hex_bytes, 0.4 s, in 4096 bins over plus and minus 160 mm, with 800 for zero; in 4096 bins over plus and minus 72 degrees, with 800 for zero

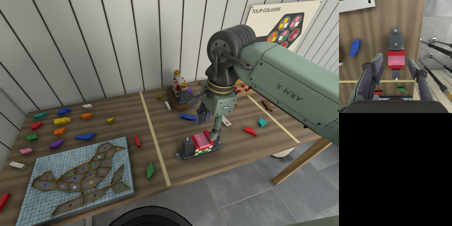R 119 368 305, 0 100 0, 28 1 -96, 56. Base. Camera 486, 0 71 71, 100 0 0

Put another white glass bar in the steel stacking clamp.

3EC73E7CC8038089C7887800800800
